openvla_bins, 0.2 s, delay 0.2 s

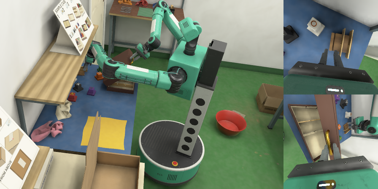R -67 -263 2021, -75 50 43, -66 -62 -43, 16. L -432 -201 2075, -46 71 54, -12 -65 75, 21. Base. Camera 2007, 13 -78 -61

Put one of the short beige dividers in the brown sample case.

128 128 128 128 128 128 37 125 121 139 126 127 126 48 128 128 128
